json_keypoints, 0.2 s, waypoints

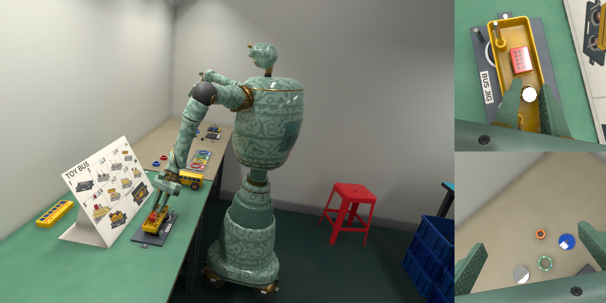R 749 -169 327, 64 3 -77, 4 -100 0, 110. L 21 702 77, -7 51 -86, 99 16 1, 22. Base. Camera -733 1274 720, 57 -74 -37, -76 -64 12
{"right": {"points": [672.3, -173.0, 418.9, 746.5, -104.3, 327.3, 752.3, -234.2, 326.9]}, "left": {"points": [29.8, 640.7, 179.5, 41.8, 705.1, 76.8, 0.6, 698.5, 76.3]}, "base": [0.0, 0.0, 0.000]}

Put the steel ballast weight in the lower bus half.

{"right": {"points": [672.4, -172.9, 418.9, 746.6, -104.3, 327.3, 752.4, -234.2, 326.9]}, "left": {"points": [30.0, 640.7, 178.5, 46.7, 705.8, 75.7, -4.5, 697.4, 75.2]}, "base": [0.1, 0.0, 0.000]}
